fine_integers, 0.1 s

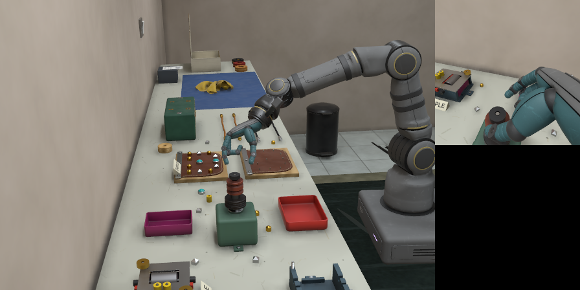R 536 143 209, 3 66 -75, 100 -4 0, 31, tips 13 9 105, 13 70 105, 5 37 63. Base. Camera 544 1305 691, 3 -93 -35, -100 -2 -4
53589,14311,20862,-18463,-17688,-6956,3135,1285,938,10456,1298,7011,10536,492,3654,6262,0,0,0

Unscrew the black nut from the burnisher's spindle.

54128,14752,19478,-16987,-16389,-8454,2040,1285,1938,10356,1298,5911,10436,490,3650,6274,0,0,0
